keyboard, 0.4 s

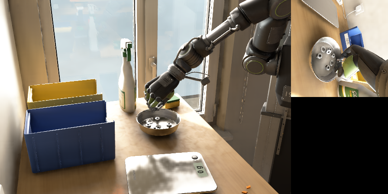R 32 465 950, -28 92 27, -69 0 -72, 4, tips 18 36 97, 21 63 96, 6 50 65, -12 47 58, -25 44 53. Camera 530, 0 40 91, 100 0 0

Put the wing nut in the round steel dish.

> d4 f34 s3 x4 thumb -1 0 0 middle 0 0 -2 ring 0 0 -1
